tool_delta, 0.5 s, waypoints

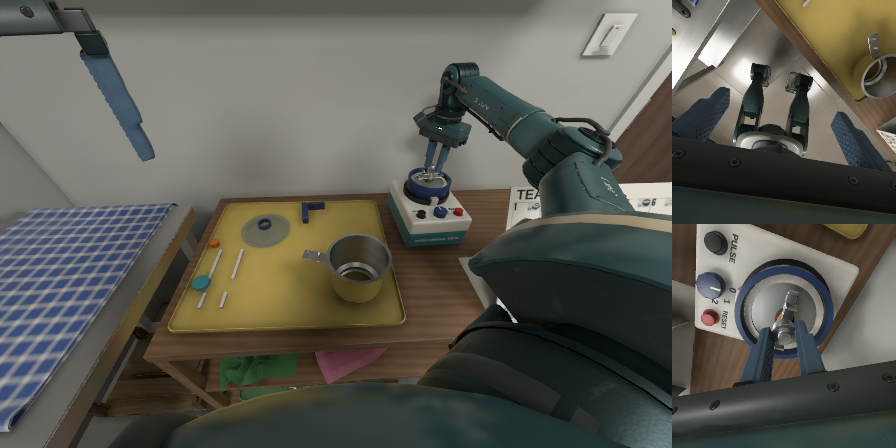R 271 332 615, -1 100 0, -60 0 80, 24. L -212 86 161, 0 100 0, 82 0 57, 110. Base. Head -35 42. Camera 1311, 0 67 74, 100 0 0

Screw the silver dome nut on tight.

R500500500499500635491 L500500500 B500500500
